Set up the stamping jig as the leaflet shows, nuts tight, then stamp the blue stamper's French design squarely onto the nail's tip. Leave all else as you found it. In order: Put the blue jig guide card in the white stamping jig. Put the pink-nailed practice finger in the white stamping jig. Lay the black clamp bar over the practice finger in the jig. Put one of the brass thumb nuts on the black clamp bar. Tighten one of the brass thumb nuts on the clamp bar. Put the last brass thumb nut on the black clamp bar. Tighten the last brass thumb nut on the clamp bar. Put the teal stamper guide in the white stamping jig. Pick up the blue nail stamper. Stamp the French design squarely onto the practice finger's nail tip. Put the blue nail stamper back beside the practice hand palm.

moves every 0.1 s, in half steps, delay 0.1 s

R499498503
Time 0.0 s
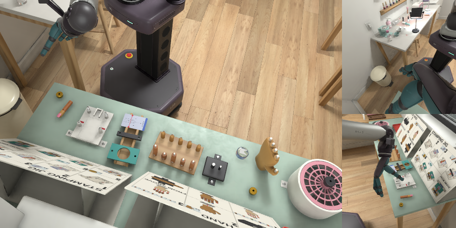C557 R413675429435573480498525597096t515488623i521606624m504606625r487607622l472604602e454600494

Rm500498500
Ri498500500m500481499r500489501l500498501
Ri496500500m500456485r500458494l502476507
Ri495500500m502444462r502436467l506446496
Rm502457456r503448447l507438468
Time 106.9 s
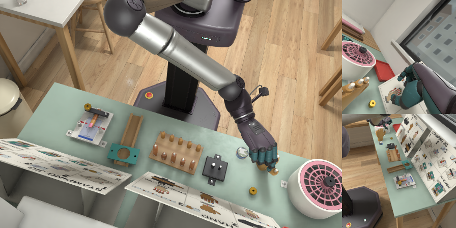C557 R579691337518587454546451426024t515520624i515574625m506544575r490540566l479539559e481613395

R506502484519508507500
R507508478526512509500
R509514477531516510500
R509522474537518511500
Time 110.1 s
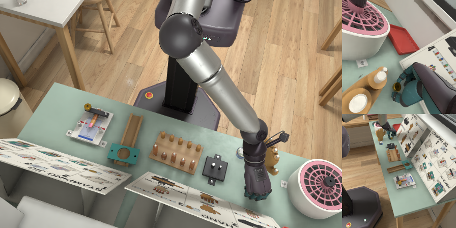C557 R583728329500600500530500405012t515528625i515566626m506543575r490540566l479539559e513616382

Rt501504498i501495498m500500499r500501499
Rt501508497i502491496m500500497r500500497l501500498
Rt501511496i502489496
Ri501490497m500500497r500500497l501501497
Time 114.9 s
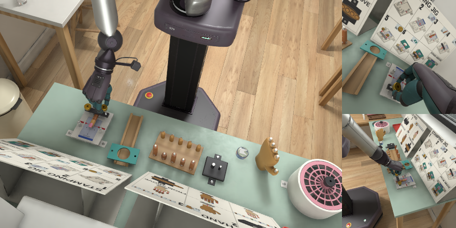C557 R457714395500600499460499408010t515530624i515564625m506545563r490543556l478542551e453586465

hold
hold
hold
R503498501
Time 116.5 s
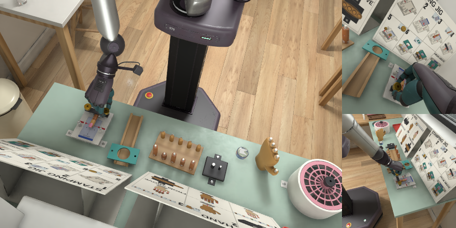C557 R458717393500600500461500408010t515530624i515564625m506545563r490543556l478542551e451589462

R499496503
hold
hold
hold
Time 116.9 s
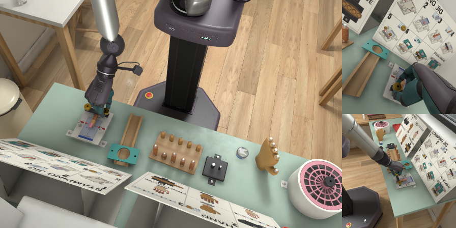C557 R458717393500600500461500408010t514530624i515564625m506545563r490543556l478542551e451589462

hold
hold
R498490501
R498482501
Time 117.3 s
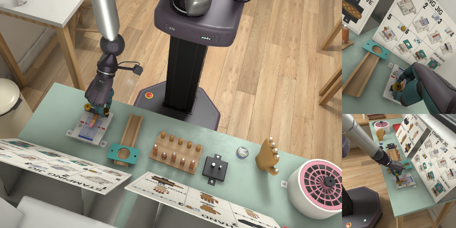C557 R458716393500600500461500408010t514530624i515564625m506545563r490543556l478542551e451589462

R498482501
R501488502
hold
hold
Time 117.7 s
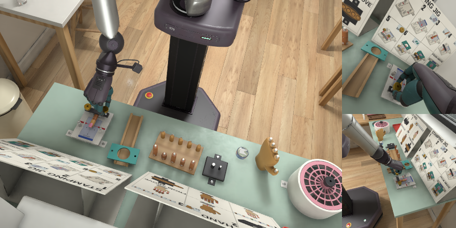C557 R458714393500600500461500408010t514530624i515564625m506545563r490543556l478542551e453586463

hold
hold
R501502502
R502508503
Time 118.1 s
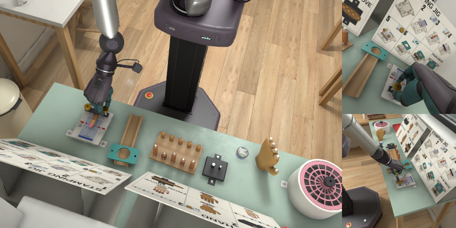C557 R458714393500600500461500408010t514530624i515564625m506545563r490543556l478542551e453586463

R502512503
R501512502
R501512502
R501510502
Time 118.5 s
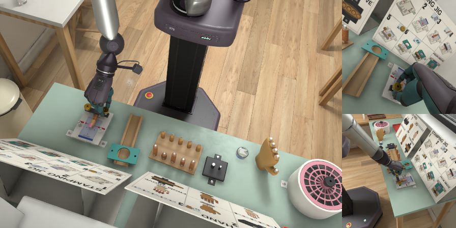C557 R458716394500600500461500408010t514530624i515564625m506545563r490543556l478542551e452588463

R501510502
R501510502
R501508502
R501506502
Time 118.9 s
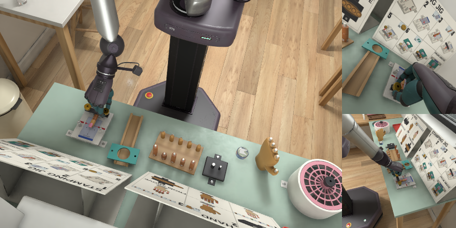C557 R458718394500600500461500408010t514530624i515564625m506545563r490543556l478542551e450590462

hold
hold
hold
Rt501509498i501491498
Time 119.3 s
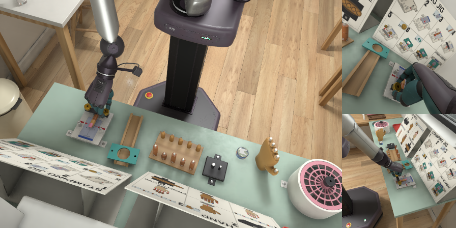C557 R458719394500600500461500408010t514530624i515564625m506545563r490543556l478542551e450591462

Rt500500499i500500499m500500502r500500501l500500501
Rt500495500i500505500m500500503r500499502l500499502
Rt496496500i503504500r500499503
Rt491499500i509501500m500500502l501499502
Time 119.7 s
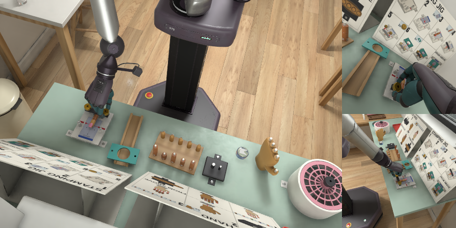C557 R458719394500600500461500408014t514527624i515567625m506545565r490542557l478541552e450591462

Rt486504500i513496500m500500502r500500502l501500502
Rt487507500i513493500
Rt493508500i507492500m500500502r500500502
Rt501510500i500491499l500500501
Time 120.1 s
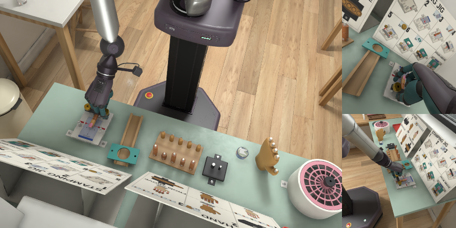C557 R458719394500600500461500408009t500530624i530563625m506545567r490542560l479541554e450591462

Rt507511499i494490498
Rt508510499i494490497m500500501
Rt509506500i495494498
Rt510505500
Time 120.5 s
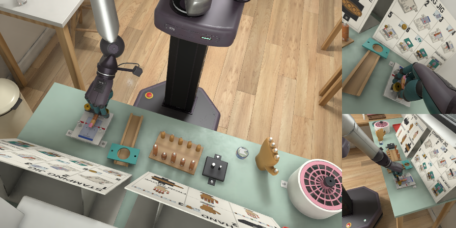C557 R458719394500600500461500408000t500536624i528558625m506545569r490542561l478541555e450591462

Rt510505499i495495498r500500501
Rt511506498i495494497l500500501
Rt511506498i494494497m500500501
Rt511507498i494493497
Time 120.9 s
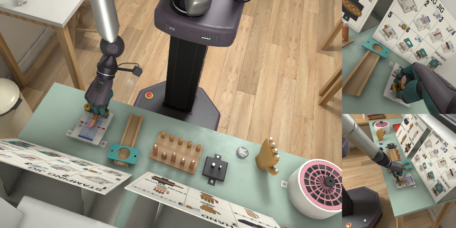C557 R458718394500600500461500408006t505533624i524561626m506545569r490542562l478541555e450591462

Rt510508497i494492497
Rt509509497i495491497
hold
Rt502498500i498502500
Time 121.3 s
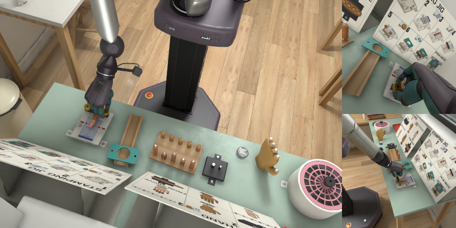C557 R458719394500600500461500408010t513530624i516564625m506545570r490542562l478541556e450591462

Rt501495500i500505500
Rt499496500i502505500
Rt494498500i507502500
Rt488503500i512497500
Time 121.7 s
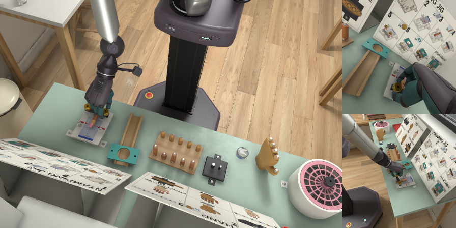C557 R458719394500600500461500408016t514526624i516568625m506545570r490542562l478541556e450591462

Rt485507500i513493500
Rt490508500i509492500
Rt498509499i502492499
Rt506510499i496491498
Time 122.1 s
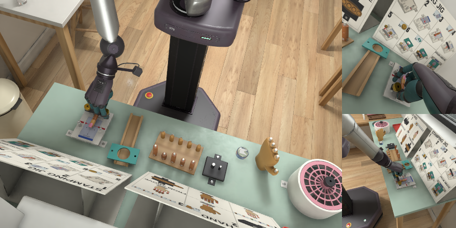C557 R458719394500600500461500408007t499532625i530561626m506545570r490542562l478541556e450591462

Rt509511498i494490497
Rt509506500i495493498
Ri496494498
Rt509505500i495494498
